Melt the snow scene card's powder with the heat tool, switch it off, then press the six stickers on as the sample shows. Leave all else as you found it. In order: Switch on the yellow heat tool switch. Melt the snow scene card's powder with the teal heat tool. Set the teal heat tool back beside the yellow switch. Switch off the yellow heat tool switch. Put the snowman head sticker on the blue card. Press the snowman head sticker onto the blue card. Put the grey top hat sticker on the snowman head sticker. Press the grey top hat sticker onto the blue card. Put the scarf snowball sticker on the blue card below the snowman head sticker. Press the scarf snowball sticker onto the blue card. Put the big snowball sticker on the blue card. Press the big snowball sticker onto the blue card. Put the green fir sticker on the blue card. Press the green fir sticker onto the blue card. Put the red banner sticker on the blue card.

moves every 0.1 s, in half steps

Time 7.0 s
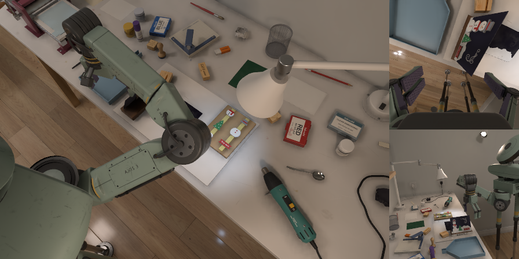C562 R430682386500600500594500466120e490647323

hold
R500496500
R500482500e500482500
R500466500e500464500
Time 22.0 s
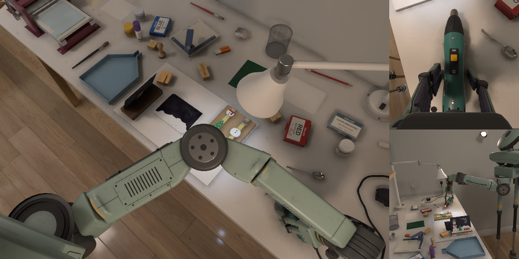C562 R561710295477586545590500544058e500640316

hold
R500500500
hold
hold
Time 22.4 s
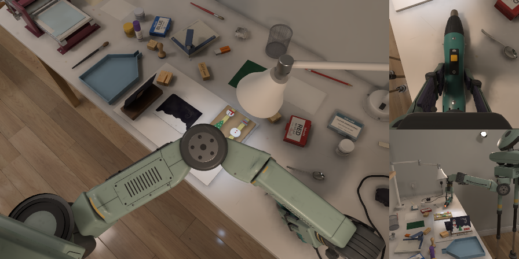C562 R561710295477586545590500544040e500639316

hold
hold
hold
R500500500500500500490
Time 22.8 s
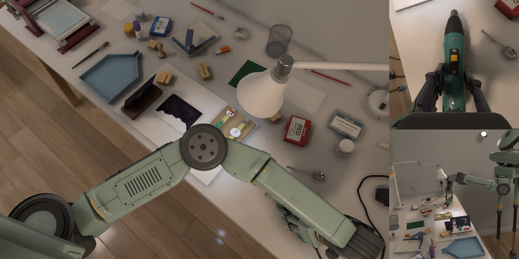C562 R561710295477586545590500544039e500639316

hold
hold
hold
R500464500
R500428500
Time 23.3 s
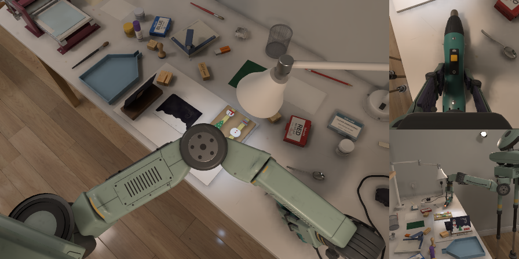C562 R561708295477586545590501544039e500638316

R494414502
R481420505499500498500
R462432513487500493500
R438436518476498489500
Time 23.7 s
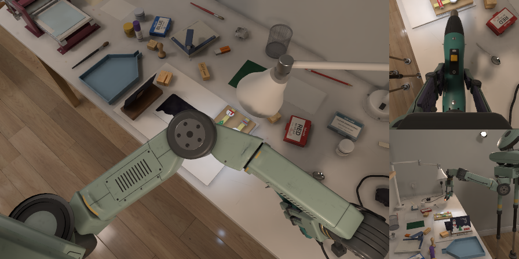C562 R557691296480589541590500544039e493628320

R423444525470496485500
R416450526469494486500
R413454528469496486500e393506597
R411456530469496486500e389526595
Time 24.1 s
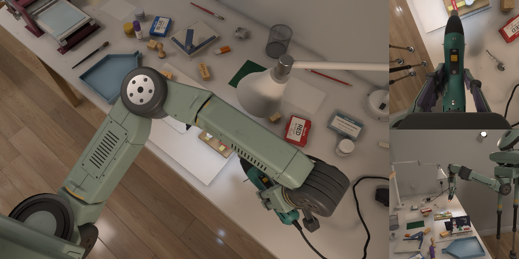C562 R539680302491597521589499546039e470623341

R410458535469494486500
R410458535472494487500
R413460535474494487500
R414462540474492487500
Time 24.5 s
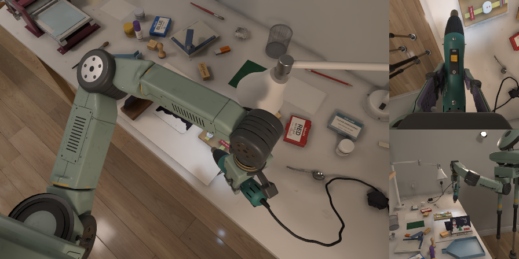C562 R520671309502600500586498550039e443628356

R420468548474492487500e372532532
R431474557474494487500e379542524
R443480566474496487500
R454486574473496485500
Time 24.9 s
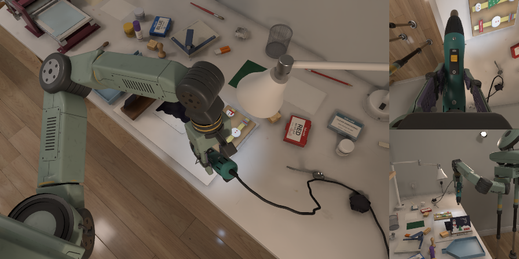C562 R505665321513597482584499555039e417637362

R469492583476498486500
R477496590476498486500
R482500596475498484500
R485502601476500483500
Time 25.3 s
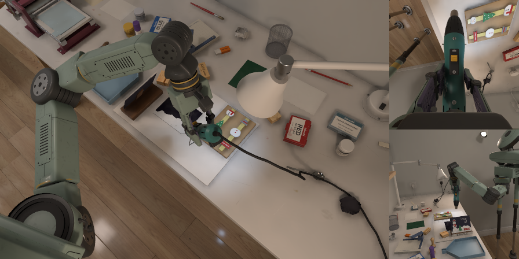C562 R499664340524590464583500556039e405653363

R488502601478500485500e479542499
R489502593480498488500e489524499
R492502557488498492500e494514499
R499500518e500504500
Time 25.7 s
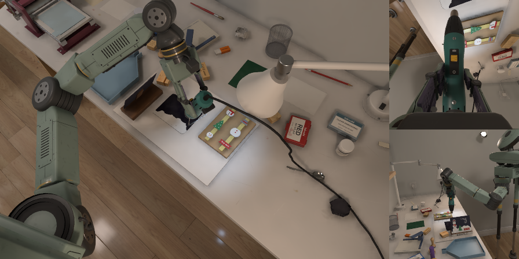C562 R496665359533581451583501556039e402660363

Re500496500
R502498499
hold
R498500501499500498500
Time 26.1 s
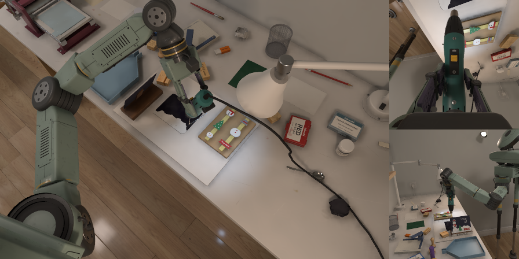C562 R497665359533581452583500556039e402659363

hold
hold
hold
R496512521e486482496
